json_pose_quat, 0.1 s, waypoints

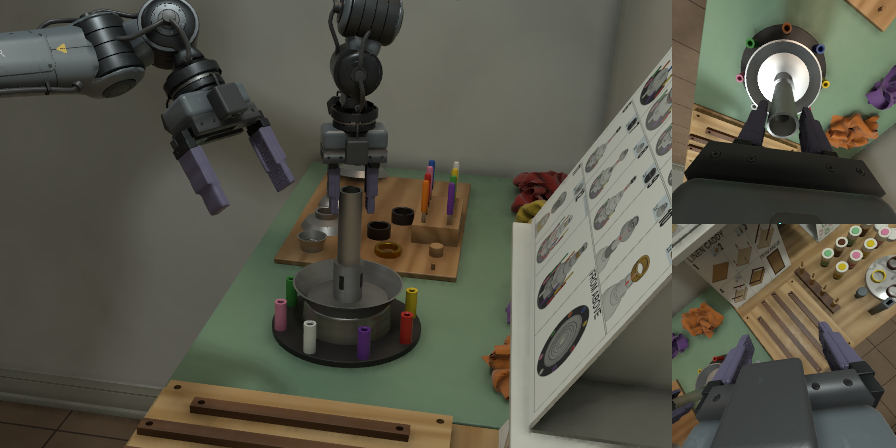R 371 -336 1197, 56 -32 -77, -50 -87 0, 94. L 438 -10 1059, 0 0 -100, 96 29 0, 45. Camera 635 -1253 1561, -16 91 -39, 98 19 2
{"right": {"position": [0.371, -0.336, 1.197], "rotation": [0.089, 0.907, -0.244, 0.331], "gripper": 0.094}, "left": {"position": [0.438, -0.010, 1.059], "rotation": [0.003, 0.594, 0.804, 0.000], "gripper": 0.045}}

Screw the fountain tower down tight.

{"right": {"position": [0.371, -0.335, 1.198]}, "left": {"position": [0.438, -0.010, 1.060], "rotation": [0.002, 0.280, 0.960, 0.001]}}
